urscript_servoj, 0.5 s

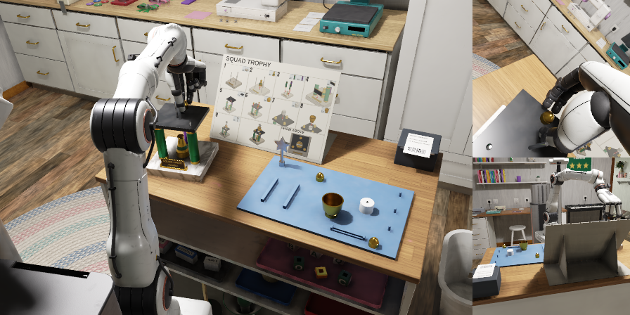R joints -7 13 83 -18 55 -10, 718 97 976, 0 0 -100, 100 6 0, 36, tips 18 37 177, 34 94 178, 9 94 178, -14 57 93, -30 56 85. Torso joints 308. Base. Camera -438 -347 1650, 78 19 -59, 20 -98 -5
servoj([-0.1278, 0.2242, 1.4445, -0.3097, 0.9655, -0.1680])
rq_move(188)
set_thumb([0.018, 0.037, 0.177])
set_index([0.034, 0.094, 0.178])
set_middle([0.009, 0.094, 0.178])
set_ring([-0.014, 0.057, 0.093])
set_little([-0.030, 0.056, 0.085])
set_torso([0.308])
set_base([0.000, 0.000, 0.0000])

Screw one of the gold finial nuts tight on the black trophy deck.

servoj([-0.1210, 0.2106, 1.4132, -0.3189, 1.0120, -0.1902])
rq_move(169)
set_thumb([0.024, 0.030, 0.177])
set_index([0.034, 0.097, 0.178])
set_middle([0.009, 0.097, 0.178])
set_little([-0.030, 0.056, 0.084])
set_base([0.000, 0.000, -0.0001])
